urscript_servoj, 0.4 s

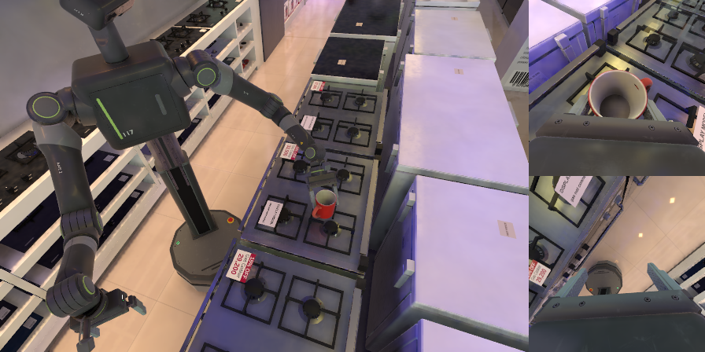R joints 48 11 68 13 -115 8, 641 -233 198, 0 0 -100, 0 -100 0, 110. L joints -6 46 80 -99 33 -44, 504 506 61, 75 -19 -63, -24 -97 0, 78. Torso joints 916. Camera 998 91 953, -63 22 -75, 42 90 -8
servoj([0.8408, 0.1949, 1.1808, 0.2336, -1.9999, 0.1400]) # right
rq_move(0) # right
servoj([-0.0999, 0.7983, 1.3922, -1.7308, 0.5797, -0.7693]) # left
rq_move(74) # left
set_torso([0.916])

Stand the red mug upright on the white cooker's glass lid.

servoj([-0.1005, 0.7986, 1.3940, -1.7309, 0.5796, -0.7674]) # left
rq_move(0) # left
